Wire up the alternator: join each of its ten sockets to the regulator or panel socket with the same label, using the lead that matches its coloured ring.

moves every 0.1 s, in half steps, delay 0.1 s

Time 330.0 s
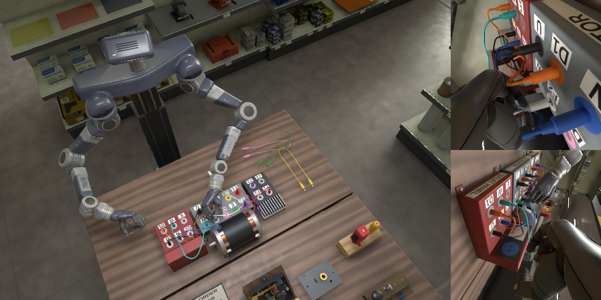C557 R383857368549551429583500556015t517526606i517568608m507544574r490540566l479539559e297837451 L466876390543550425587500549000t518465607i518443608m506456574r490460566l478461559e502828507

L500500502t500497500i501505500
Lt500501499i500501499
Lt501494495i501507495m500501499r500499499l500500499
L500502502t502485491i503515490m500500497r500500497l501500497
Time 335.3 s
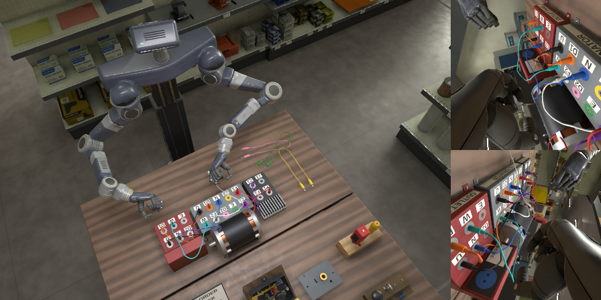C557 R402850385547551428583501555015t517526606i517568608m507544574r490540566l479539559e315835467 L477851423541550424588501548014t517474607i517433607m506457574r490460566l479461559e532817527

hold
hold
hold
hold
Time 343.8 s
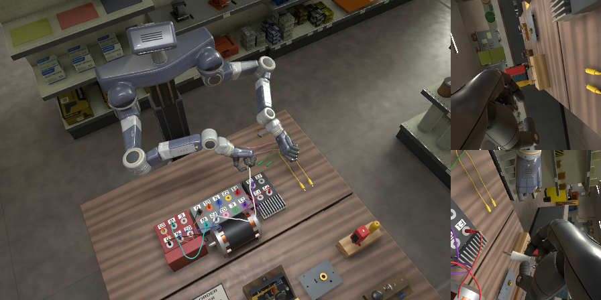C557 R508827423531577444588499548001t518535606i518557608m506545563r490543556l478542551e395792417 L564848459584553490512500599014t517474607i517433607m506457574r490460566l479461559e527813567

R550616497474500486500e538572523
R540622498476500485500e528586528
R524626499475500483500e513608535
R510626503475500483500e500620542
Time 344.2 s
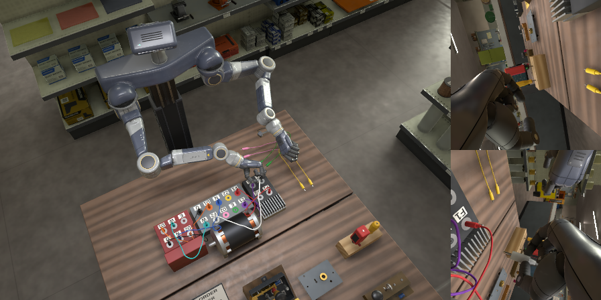C557 R518852420538561431588499547001t518535606i518557608m506545563r490543556l478542551e401810423 L564848459584553490512500599014t517474607i517433607m506457574r490460566l479461559e527813567

R501612504480500487500
R497594505485498492500
R496570503t501510494i502490494
R498550500498500498500t501506497i502493497m500501499
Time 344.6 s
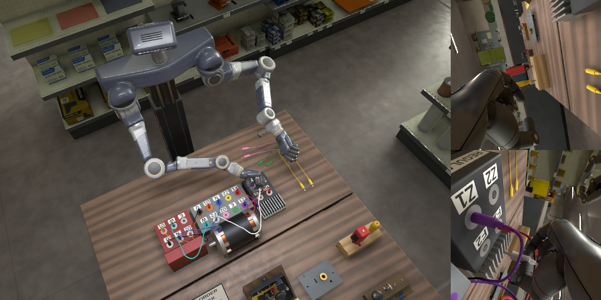C557 R519872420542550424588499548001t518535606i518557608m506545563r490543556l478542551e400829432 L564848459584553490512500599014t517474607i517433607m506457574r490460566l479461559e527813567

R501524494i501494497
R503508490
R503498490
R501498494
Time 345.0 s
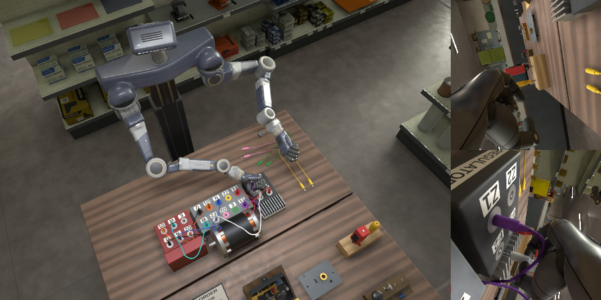C557 R520875418542550424588499547002t518535606i518557608m506546562r490543556l478542551e401831434 L564848459584553490512500599014t517474607i517433607m506457574r490460566l479461559e527813567

hold
hold
hold
R496500503501500494500t501509496i502491495m500499501
R495504505505500491500t501510495i502490495
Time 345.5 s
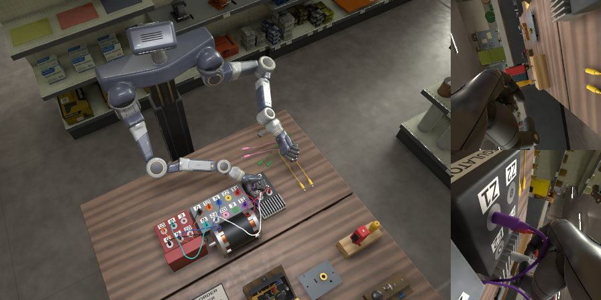C557 R520875418542550424588498547002t518535606i518557608m506546562r490543556l478542551e400832434 L564848459584553490512500599014t517474607i517433607m506457574r490460566l479461559e527813567

R494508503
R496508501500500498500
R496512503
R496512503
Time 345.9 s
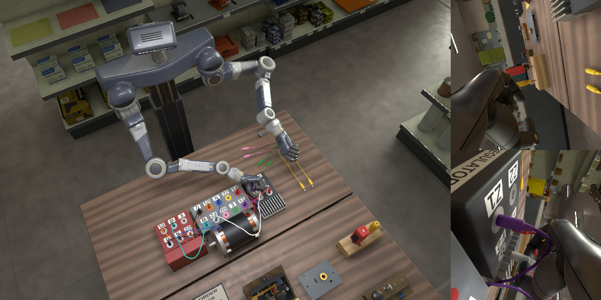C557 R520877418544550425588494547001t518535606i519557608m506545563r490543556l478542551e399835436 L564848459584553490512500599014t517474607i517433607m506457574r490460566l479461559e527813567

R496512501
R494514499t502512494i502488493
R494512499t503514493i503486492
R496508499t502516491i503485490
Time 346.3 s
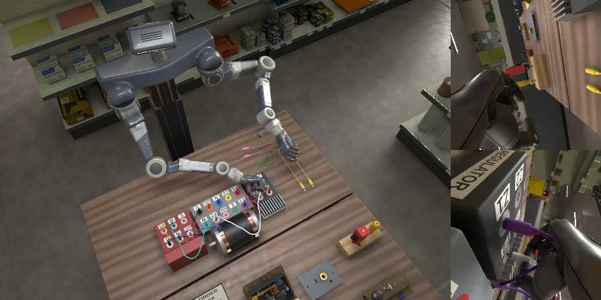C557 R520879418544550425588494547001t517535606i518557608m506545563r490543556l478542551e399836437 L564848459584553490512500599014t517474607i517433607m506457574r490460566l479461559e527813567

Rt503518490i504483489
Rt503520488i504481487
hold
R496504501t503515492i503486491m500500502r500499502l500499501
R496502503t501503499i500498497m500499507r500499503l501499502
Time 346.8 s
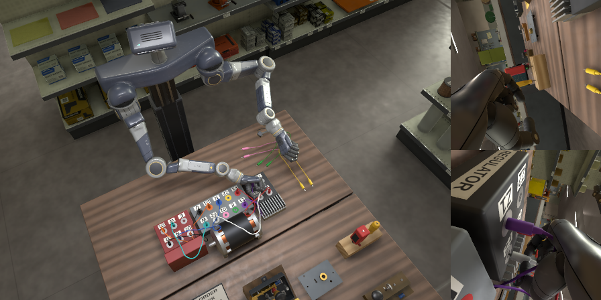C557 R520879418544550425588494547001t517535606i519557608m506545563r490542556l478542551e399836437 L564848459584553490512500599014t517474607i517433607m506457574r490460566l479461559e527813567

Rt501495500i499506499m500499507r500498508l501498507
R496496503t501494501i499507500r500499505
R498480502497500505500t501493501i499507500m500500502
R498468500493500509500t500497500i500503500m500500502r500500502l500499502
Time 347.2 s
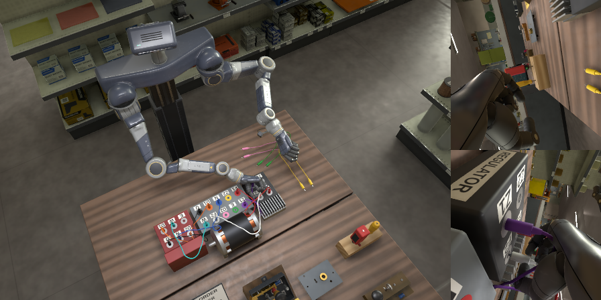C557 R520877419542550425588497548010t518529607i518565607m506543570r490541563l479540558e399834436 L564848459584553490512500599014t517474607i517433607m506457574r490460566l479461559e527813567

R496476501495500507500m500500504l500500501
Rt500501500r500500502l500500501
Ri500499500r500500502
hold
Rt500504500i500497501
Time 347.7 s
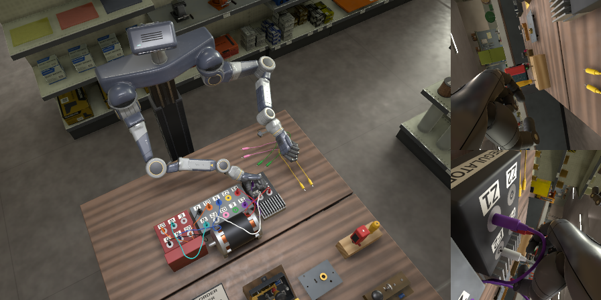C557 R519875419541550424588500548010t518530607i518565607m506543574r490541566l478539559e400830434 L564848459584553490512500599014t517474607i517433607m506457574r490460566l479461559e527813567

R500498500t500504500i500496501
R500498498i501495500
Rt500502500i501495500
R498500500t500502500i501495500
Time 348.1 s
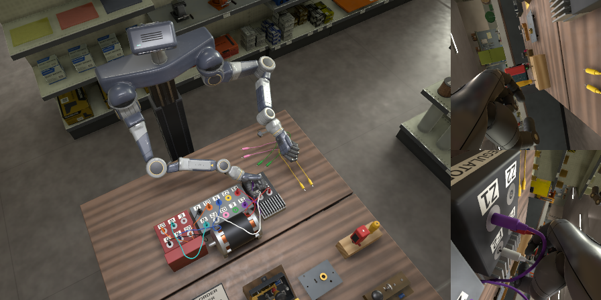C557 R520875418541550424588500548003t518533607i519560608m506543574r490541566l478539559e401830434 L564848459584553490512500599014t517474607i517433607m506457574r490460566l479461559e527813567

Rt500502500i500495500
R496500501t500502500i500495500
Rt500503500i500495500
Ri500497500
